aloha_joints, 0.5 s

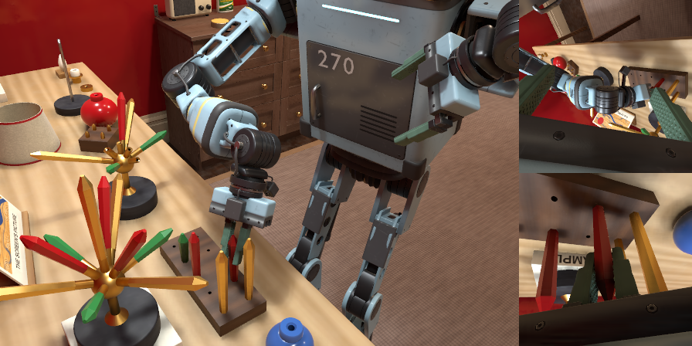R joints 69 16 -81 96 32 -78 62, 491 6 105, 48 14 -87, -28 96 0, 17. L joints 78 73 -45 134 -51 76 -162, 276 187 401, -14 -69 -71, 64 48 -59, 110. Torso joints 501. Base. Camera 921 436 697, -64 -54 -55, -66 75 2
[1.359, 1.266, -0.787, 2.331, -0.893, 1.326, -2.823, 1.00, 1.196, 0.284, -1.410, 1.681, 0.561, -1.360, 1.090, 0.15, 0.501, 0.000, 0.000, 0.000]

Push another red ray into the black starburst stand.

[1.362, 1.265, -0.786, 2.332, -0.893, 1.326, -2.820, 1.00, 1.277, 0.435, -1.350, 1.886, 0.682, -1.454, 1.081, 0.00, 0.501, 0.000, 0.000, 0.000]
